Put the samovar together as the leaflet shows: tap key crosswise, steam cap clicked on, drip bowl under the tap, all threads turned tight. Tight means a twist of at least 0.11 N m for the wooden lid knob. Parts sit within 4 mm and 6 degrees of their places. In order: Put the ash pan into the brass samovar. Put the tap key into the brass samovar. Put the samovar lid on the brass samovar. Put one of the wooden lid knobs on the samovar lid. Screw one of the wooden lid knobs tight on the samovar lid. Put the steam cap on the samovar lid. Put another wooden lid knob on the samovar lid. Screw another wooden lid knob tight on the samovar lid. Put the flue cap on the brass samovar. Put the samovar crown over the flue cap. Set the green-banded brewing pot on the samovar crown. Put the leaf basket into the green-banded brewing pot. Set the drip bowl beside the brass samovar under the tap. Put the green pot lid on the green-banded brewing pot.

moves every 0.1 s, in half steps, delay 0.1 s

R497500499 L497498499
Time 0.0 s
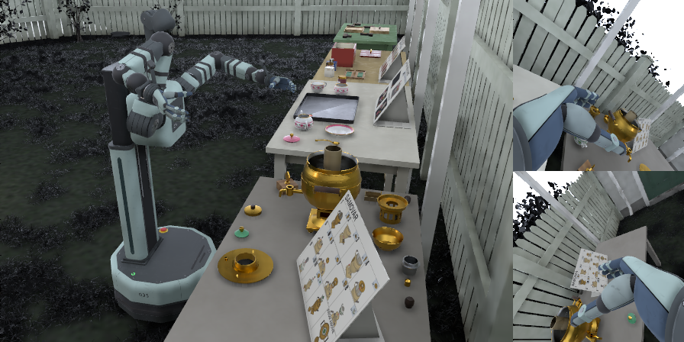C526 R448608593600507501498539408080t513490603i518589604m503590605r489590602e415578674 L529633735493505400400501508080t513510603i518411604m503411605r489410602e450626825

hold
Li501500500r500509501
Lm501500500r500536496
Li502500500m502500500r502554473
Lr502544457
Lr502520462
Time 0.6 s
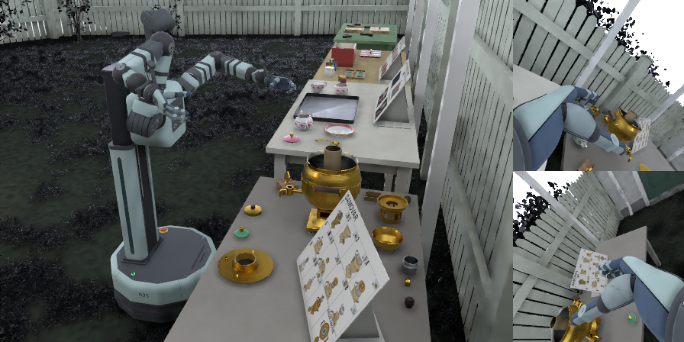C526 R448608594600507501498539408080t513490603i518589604m503590605r489590602e415578674 L529633735493505400400501508080t513510603i519411604m504411605r489447596e450626825

hold
Lr500501494
Lr500499496
R496496498 L496494498
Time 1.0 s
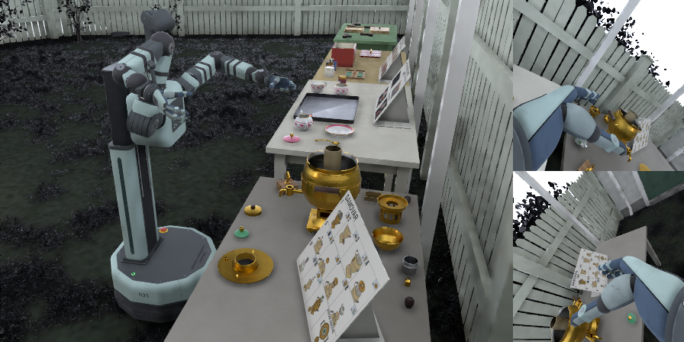C526 R448608594600507501498539408080t513490603i518589604m503590605r489590602e415578674 L529633735493505400400501508080t513511603i520411604m505411605r491467559e450626825

R496486498e502486499 L496486498e502486499
R497472499e502472499 L499472498e502470499
R497460499e502460499 L497458499e502460499
R499452498e501458502 L497450499e502456499
